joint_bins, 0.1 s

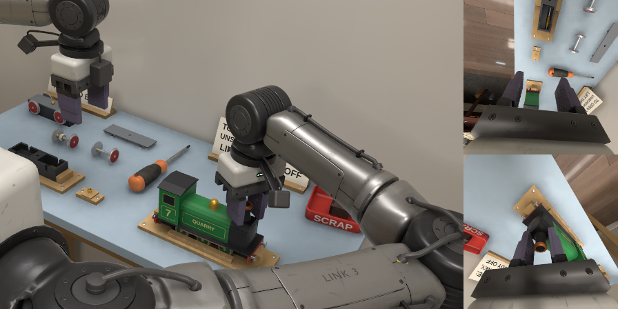R joints 83 43 -81 113 87 -96 11, 474 -172 951, -1 0 -100, -85 52 1, 27. L joints 96 39 -85 112 98 -96 -17, 472 148 1031, 0 0 -100, 100 1 0, 58. Torso joints 429. Base. Camera -183 -438 1499, 77 35 -53, 47 -88 10

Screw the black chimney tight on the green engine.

128 128 128 128 128 127 84 74 128 128 128 128 128 128 128 157 128 128 128 128
